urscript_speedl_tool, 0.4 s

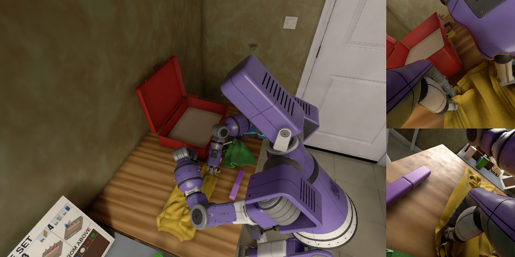R 82 992 743, -1 100 -1, -37 -1 -93, 0, tips 14 38 125, 18 53 126, 4 52 125, -13 47 122. L -35 990 793, 0 100 1, -29 1 -96, 3, tips 14 -37 125, 21 -56 126, 5 -53 126, -12 -47 122. Base. Camera 1009, -2 67 74, 100 3 0

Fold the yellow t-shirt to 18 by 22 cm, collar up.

speedl(in_tool([0.000, 0.014, -0.042, 0.00, 0.00, 0.00]), a=5) # right
rq_move(255) # right
set_thumb([0.000, 0.000, 0.000]) # right
set_index([0.000, 0.000, 0.000]) # right
set_middle([0.000, 0.000, 0.000]) # right
set_ring([0.000, 0.000, 0.000]) # right
speedl(in_tool([-0.004, 0.016, -0.043, 0.00, 0.00, 0.00]), a=5) # left
rq_move(255) # left
set_thumb([0.000, 0.000, 0.000]) # left
set_index([0.000, 0.000, 0.000]) # left
set_middle([0.000, 0.000, 0.000]) # left
set_ring([0.000, 0.000, 0.000]) # left
set_base([0.000, 0.000, 0.000])
